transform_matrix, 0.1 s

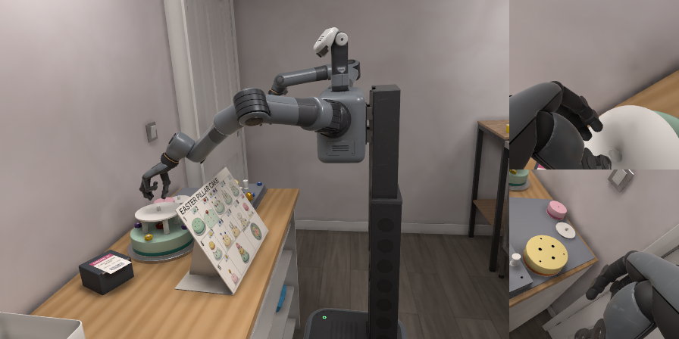R 458 -457 322, -1 0 -100, 90 43 -1, 22, tips 17 20 124, 26 73 125, 6 43 75, -13 40 67. L 694 310 203, 5 4 -100, -98 -20 -6, 30, tips 16 -24 123, 26 -71 125, 6 -70 125, -13 -40 63. Base. Camera -22 1496 671, 26 -92 -29, -96 -25 -8
right matrix: -0.427 0.904 -0.009 0.458 0.904 0.427 -0.002 -0.457 0.002 -0.009 -1.000 0.322; gripper: 0.022; thumb: 0.017 0.020 0.124; index: 0.026 0.073 0.125; middle: 0.006 0.043 0.075; ring: -0.013 0.040 0.067
left matrix: 0.200 -0.978 0.051 0.694 -0.979 -0.198 0.043 0.310 -0.032 -0.059 -0.998 0.203; gripper: 0.030; thumb: 0.016 -0.024 0.123; index: 0.026 -0.071 0.125; middle: 0.006 -0.070 0.125; ring: -0.013 -0.040 0.063
base: 0.000 0.000 0.000

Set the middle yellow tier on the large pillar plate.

right matrix: -0.427 0.904 -0.008 0.458 0.904 0.427 -0.002 -0.458 0.001 -0.008 -1.000 0.322; gripper: 0.023; thumb: 0.017 0.019 0.124; middle: 0.006 0.044 0.074; ring: -0.013 0.040 0.066
left matrix: 0.200 -0.979 0.049 0.693 -0.979 -0.198 0.044 0.310 -0.033 -0.056 -0.998 0.241; gripper: 0.031; thumb: 0.017 -0.024 0.123; ring: -0.013 -0.041 0.066
